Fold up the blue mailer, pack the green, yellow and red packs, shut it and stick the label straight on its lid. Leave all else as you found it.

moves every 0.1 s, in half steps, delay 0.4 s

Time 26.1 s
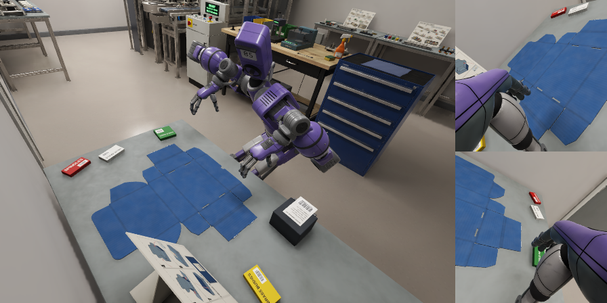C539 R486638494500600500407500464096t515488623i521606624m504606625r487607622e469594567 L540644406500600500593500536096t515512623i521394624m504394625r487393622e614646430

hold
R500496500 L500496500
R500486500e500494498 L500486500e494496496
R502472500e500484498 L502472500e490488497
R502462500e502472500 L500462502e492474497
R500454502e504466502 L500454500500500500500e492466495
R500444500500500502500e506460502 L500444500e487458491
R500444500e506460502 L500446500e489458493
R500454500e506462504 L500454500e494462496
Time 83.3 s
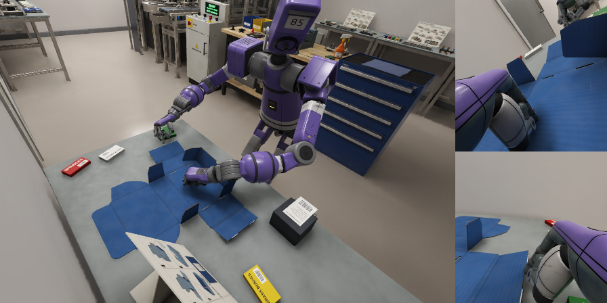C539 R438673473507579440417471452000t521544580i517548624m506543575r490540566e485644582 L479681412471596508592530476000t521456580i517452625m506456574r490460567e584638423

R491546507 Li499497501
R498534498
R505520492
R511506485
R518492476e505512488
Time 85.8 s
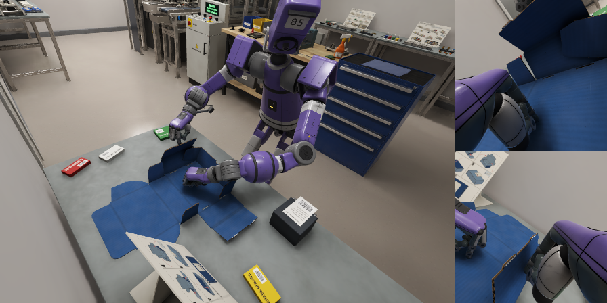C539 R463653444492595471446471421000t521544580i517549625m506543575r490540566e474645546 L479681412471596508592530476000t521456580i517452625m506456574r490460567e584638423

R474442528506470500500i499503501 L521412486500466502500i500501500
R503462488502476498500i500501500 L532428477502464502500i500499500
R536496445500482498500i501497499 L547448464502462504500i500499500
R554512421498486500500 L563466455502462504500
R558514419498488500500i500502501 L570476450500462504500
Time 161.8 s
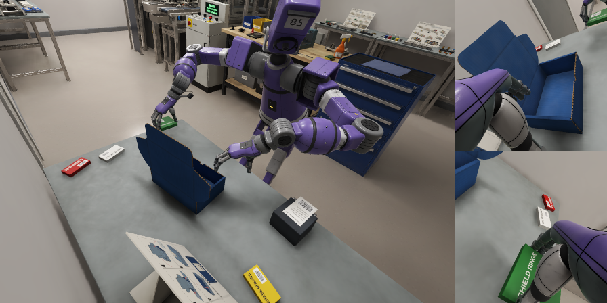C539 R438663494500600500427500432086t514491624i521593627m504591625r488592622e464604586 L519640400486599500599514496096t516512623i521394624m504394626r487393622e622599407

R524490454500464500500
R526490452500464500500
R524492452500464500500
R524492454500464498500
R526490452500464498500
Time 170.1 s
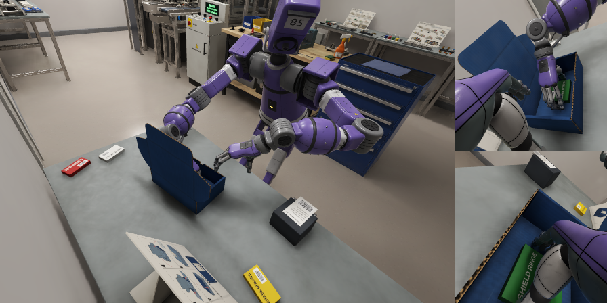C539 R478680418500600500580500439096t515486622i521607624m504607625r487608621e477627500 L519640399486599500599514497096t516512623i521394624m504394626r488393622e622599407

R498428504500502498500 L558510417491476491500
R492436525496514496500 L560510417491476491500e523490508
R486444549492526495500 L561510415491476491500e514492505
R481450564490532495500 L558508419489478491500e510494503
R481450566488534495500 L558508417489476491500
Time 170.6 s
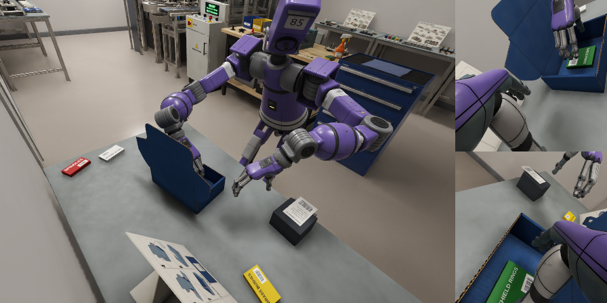C539 R478659418499600500579500439096t515486622i521607624m504608625r487608621e472620501 L536643377495599491598507518096t516512623i521394624m504394626r488393622e631598410

R485450563487532493500e470504597 L560508417491476493500
R485450561487532493500 L556510421491478493500
R485452561487532493500 L534508453494486495500
R483452564489532493500 L511502483
R483450562490532495500
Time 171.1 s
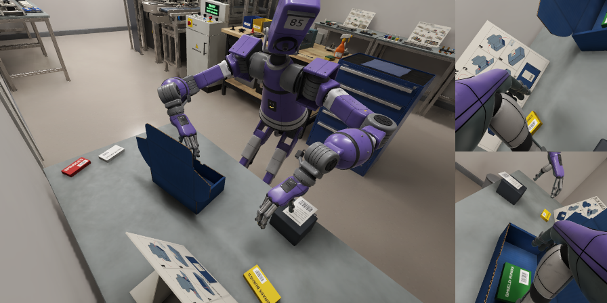C539 R474644432502599490561491421096t515486622i521607624m504608625r487608621e462622520 L553645354506598483592501539096t516512623i521394624m504394626r488393622e634596411

R483450562488534495500
R485452561487532493500
R483450562489532493500
R483450564490532495500
R485452561488532495500
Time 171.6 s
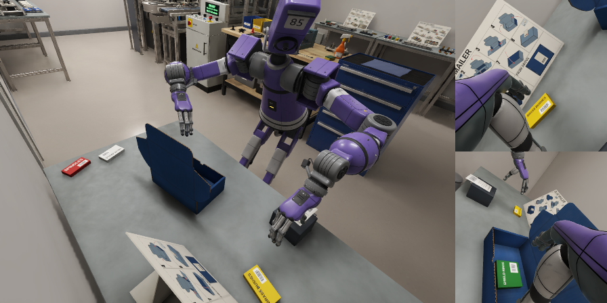C539 R469630448502597478533478408096t515486622i521607624m504608625r487608621e457620545 L559646345510598481588500547096t516512623i521394624m504394626r488393622e634596411

R485450561488534495500
R485454557490530495500
R491472535494518496500
hold
R500500500 L500502498
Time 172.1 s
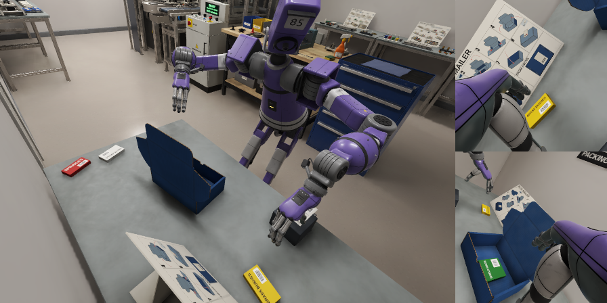C539 R465617464498594466503466406096t515486622i521607624m504608625r487608621e458611569 L559646345510598480588500547096t516512623i521394624m504394626r488393622e634596411

hold
hold
B503499501
B513495504
B528491509
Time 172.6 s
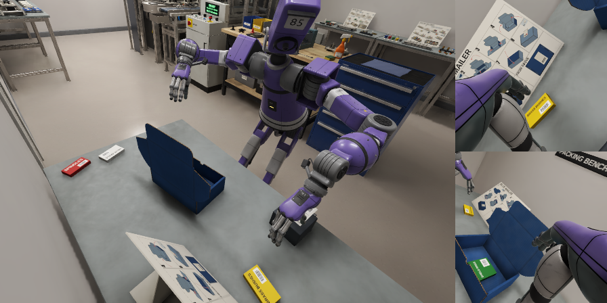C539 R463612470496593463491463408096t515486622i521607624m504608625r487608621e461603580 L559646345511598480588500547096t516512623i521394624m504394626r488393622e634596411

B542487514
B551484518
B555483519
B555483519
B549485517
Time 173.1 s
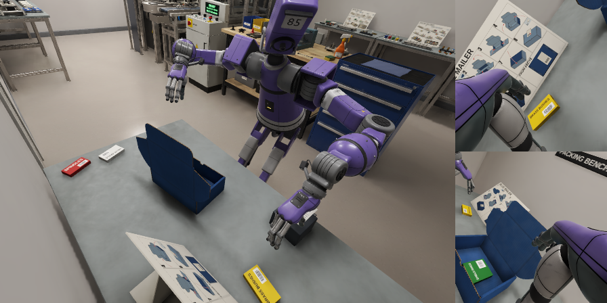C539 R458611465496593462493462408096t515486622i521607624m504608625r487608621e455603576 L556646341510597480588500548096t516512623i521394624m504394626r488393622e630596408

B540488514
B528491510
B514496505
hold
hold
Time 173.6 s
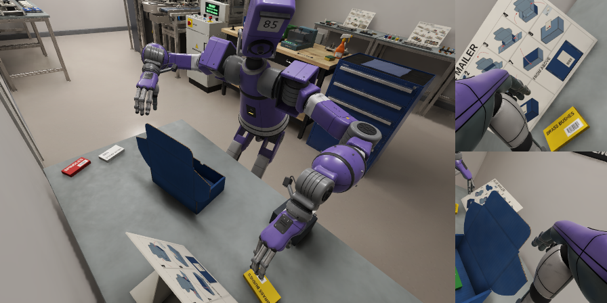C539 R436612439500593463499463407096t515486622i521607624m504608625r487608621e427603551 L543646323512598482584500554096t516512623i521394624m504394626r488393622e614596396

hold
hold
hold
hold
hold
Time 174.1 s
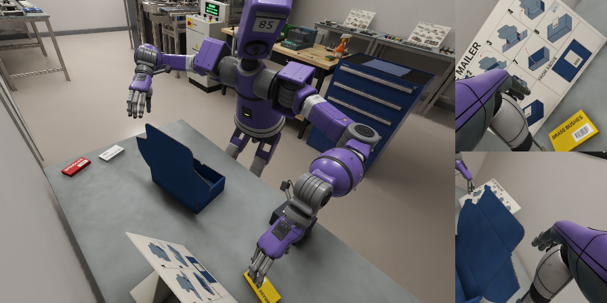C539 R434611435500593463501463407096t515486622i521607624m504608625r487608621e420603544 L542646320512598482583500555096t516512623i521394624m504394626r488393622e609596392

hold
hold
hold
hold
hold
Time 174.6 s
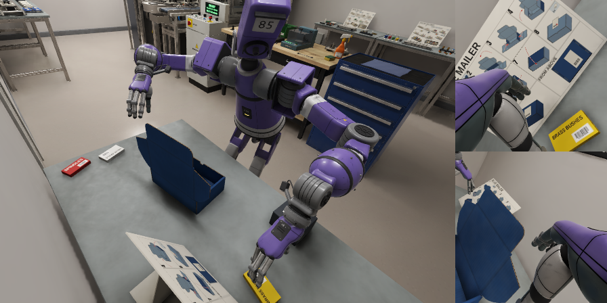C539 R433612435500593463501463407096t515486622i521607624m504608625r487608621e420603544 L542646320512598482583500555096t516512623i521394624m504394626r488393622e609596392

L502546496t499492502i500502501m500502500r500502500
L503590492t499490502i500508502m500508500r500508500
L502604494i500505501m500501500r500506500
L502592496t500481502i500507502m500504500r500505500
L500554500t500498500i500503500m500503500
L502520500i500504500r500504500
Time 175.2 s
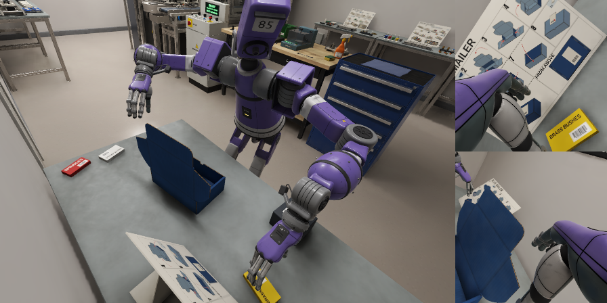C539 R433612435500593463501463407096t515486622i521607624m504608625r487608621e420603544 L542653319513598482583500555096t515508624i521395625m504395626r488395622e609598392

Li500501499m500504500
L500500500t500496500i499500500m500501500
L500504500t500502500i500500499m500501500
L500532500t500495501i500503501m500501500
L500560500t500504500i500500499m500502500
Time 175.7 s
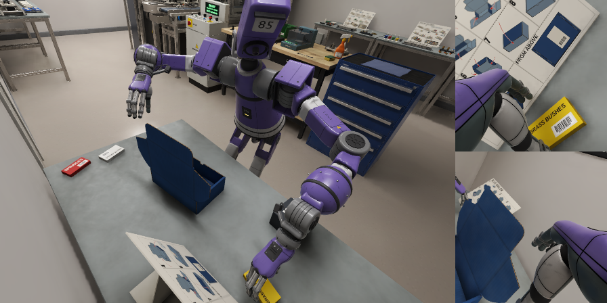C539 R433612435500593463501463407096t515486622i521607624m504608625r487608621e420603544 L542668318512598482583500555082t515500625i521404626m504401626r488403622e606604392

L500562500e486518497
L500544500t500504499i500499499e490510499
L498520500498498500500
hold
L502502500500500500500
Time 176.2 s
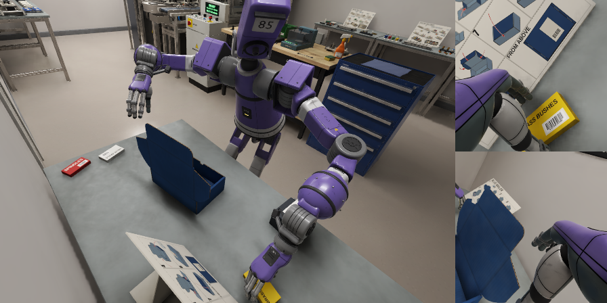C539 R433612435500593463501463407096t515486622i521607624m504608625r487608621e420603544 L542677318512598482583500555080t515499625i521405626m504404626r488404622e605607392

Lt500498500i500504501m500502500r500502500
Lt500495500i500507501m500505500r500504500
L500500500i500506500
Lt500495500m500505500r500504500
Lt500495500i500504500m500505500r500504500
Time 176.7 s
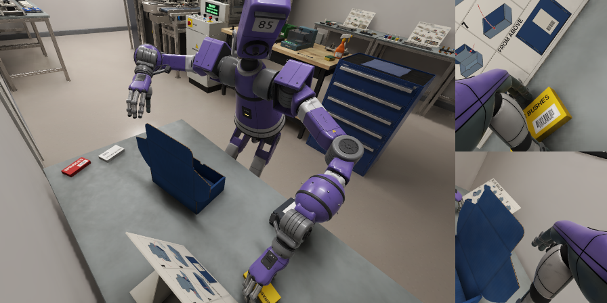C539 R433612435500593463501463407096t515486622i521607624m504608625r487608621e420603544 L542681318512597481583500556083t515502624i521404625m504404626r488404622e603608391

Li500506500m500505500r500504500
Lt500496500m500505500r500504500
Lt500496500i501506500m500505500r500504500
Lt500496500i501506500m500505500r500505500
Lt500496500m500505500r500505500
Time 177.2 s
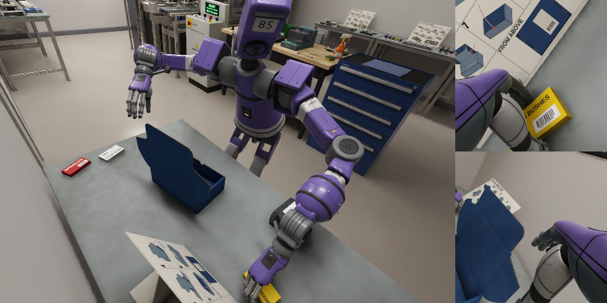C539 R433612435500593463501463407096t515486622i521607624m504608625r487608621e420603544 L542681318512597481583500556069t515494624i521410625m504412626r488410622e604608391

Lt500496500i500506501m500505500r500505500
Lt500501500i500506501m500505500r500505500
Li500505500m500506500r500505500
Lm500500499r500505500
Li500505500r500505500
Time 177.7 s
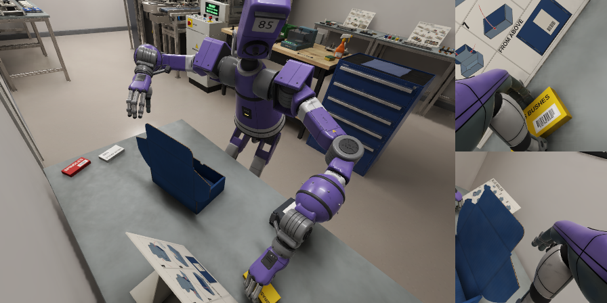C539 R433612435500593463501463407096t515486622i521607624m504608625r487608621e420603544 L542680318512597481583500556057t515490624i521417625m504420626r488417622e604608391

Li500505500r500505500
Lr500506500
Li500506500r500500499
Li500505500
Li500506500
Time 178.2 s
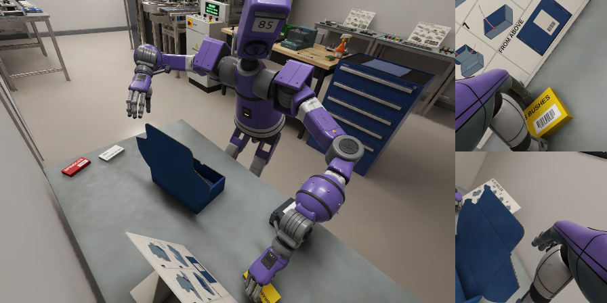C539 R433612435500593463501463407096t515486622i521607624m504608625r487608621e420603544 L542680318512597481583501556055t515491624i521421626m504421625r488424622e604608391

Lt500494500i500503499m500501500
Lt501485499i500507499m500503500r500501500
Lt501477497i500512497m500505499r500502500
Lt501478497i500513497m500505499
L502498500t501477497i500517497m500507499r500503500
L502470500
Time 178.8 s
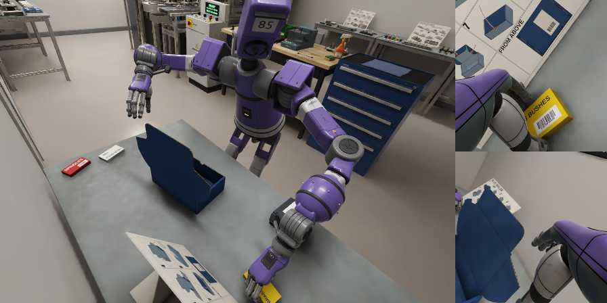C539 R433612435500593463501463407096t515486622i521607624m504608625r487608621e420603544 L542680318512597481583501556054t515491624i521424626m504422625r488425621e604608391

L500436500
L498418500r500503500
L500422500
L498450500
L500484500
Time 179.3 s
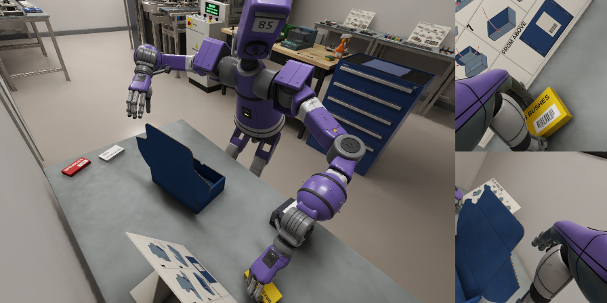C539 R433612435500593463501463407096t515486622i521607624m504608625r487608621e420603544 L543676318513597481583500556050t515489624i521424626m504424625r488426621e604607391

hold
hold
L481496540500516500500
L460492579500530500500
L455490594500534500500
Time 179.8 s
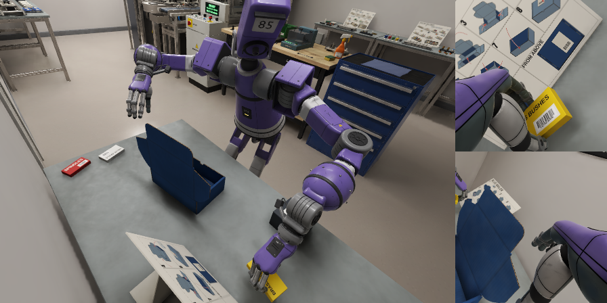C539 R433612435500593463501463407096t515486622i521607624m504608625r487608621e420603544 L542663318513597481583500556050t515489624i521425626m504424625r488428621e607602392

L456490596500536500500e521488510
L456492596500536500500e515488507
L454492596502536500500
L454492598502538500500
L455492594502536500500
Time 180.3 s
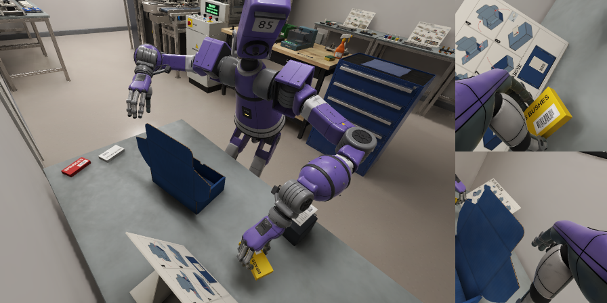C539 R433612435500593463501463407096t515486622i521607624m504608625r487608621e420603544 L534662334508597479593500537050t515489624i521425626m504424625r488428621e611602394

L456492596502536500500
L454490596500536500500
L453490594500536500500
L455490592502536500500e475502486
L453490594502536500500e466500483
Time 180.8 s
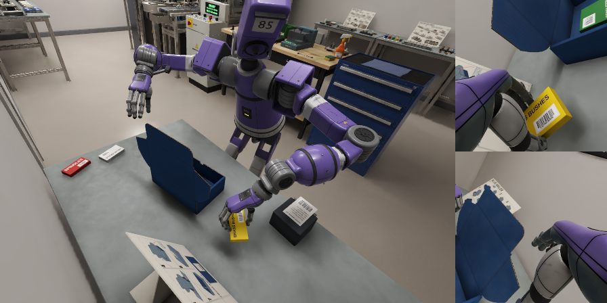C539 R433612435500593463501463407096t515486622i521607624m504608625r487608621e420603544 L521660359501597477600500505050t515489624i521425626m504424625r488428621e613600395

L453490592500536500500
L447488587500536500500
L441486585502536500500
L434482576502536500500
L428480572500534502500e412502477
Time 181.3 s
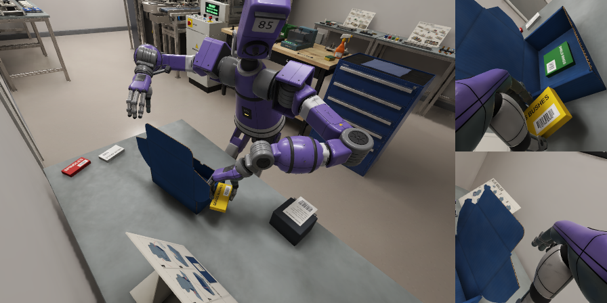C539 R433611435500593463501463407096t515486622i521607624m504608625r487608621e420603544 L508657384494597478596499471050t515489624i521425626m504424625r488428621e608601392

L423478566500524502500
L423482562500512500500
L432502550500504500500
L446520532
L471518516
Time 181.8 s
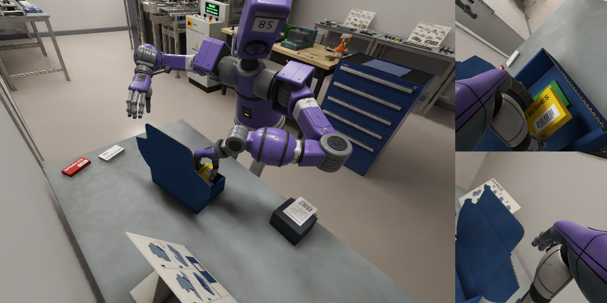C539 R433611435500593463501463407096t515486622i521607624m504608625r487608621e420603544 L490653406487597481581500442050t515489624i521425626m504424625r488428621e589604385

L490506505
hold
hold
L500500500
L500508500
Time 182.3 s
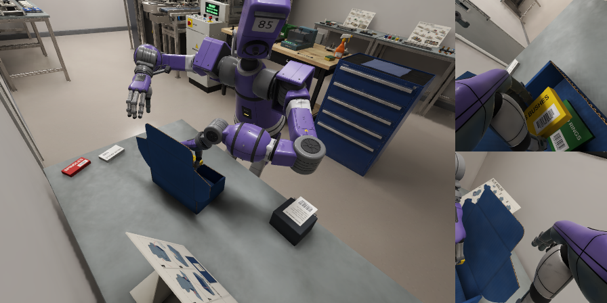C539 R433612435500593463501463407096t515486622i521607624m504608625r487608621e420602544 L476654415487597482579500439050t515489624i521425626m504424625r488428621e570606384

L500542498
L502576498e503532508
L502582498e503534508
L500570500
L500552502
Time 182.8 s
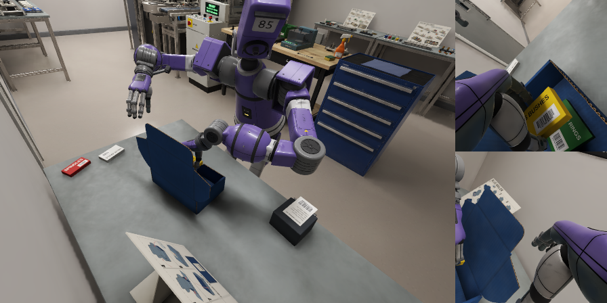C539 R433612435500593463501463407096t515486622i521607624m504608625r487608621e420602544 L476656415486597482579500439050t515489624i521425626m504424625r488428621e570607384

L500536500t501482498i499512498m500505499r500502500
L502520500t500494500i500504500m500502500r500501500
L502506500t500501500i500499500m500499500r500499500
Li500499500m500498500r500498500
Lt500501500i500498500m500498500r500497501
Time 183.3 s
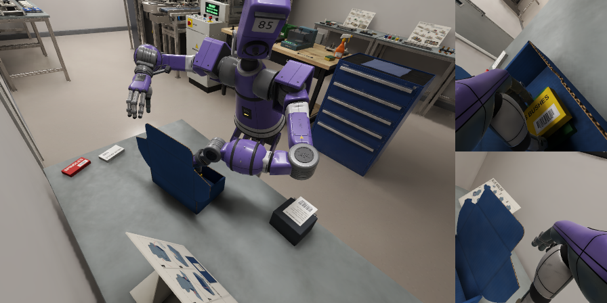C539 R433612435500593463501463407096t515486622i521607624m504608625r487608621e420603544 L476674415486597482579500439050t515489624i521425626m504424625r488428621e570616386

Lt500502500i500498500m500497500r500496501
Lt500505500i500493500m500493500r500491501
Lt499504500i500492500m500493500r501488501
Lt499500500r500486500
Li500494499r500493500
Lt500497500i500495499
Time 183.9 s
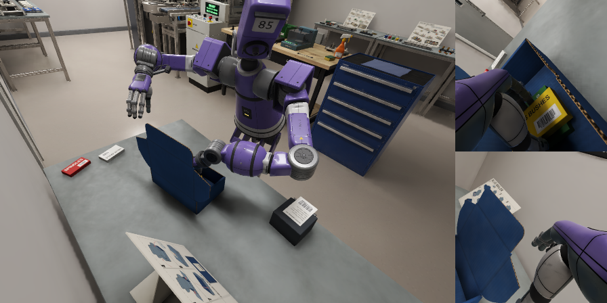C539 R433612435500593463501463407096t515486622i521607624m504608625r487608621e420603544 L476676415485597482579500439055t516492625i521422626m504422626r487428621e571617387

Li500496499r500501500
hold
hold
hold
R464522497506506502500t500497498i500503498m500502498r500503499 L500460500i500500501
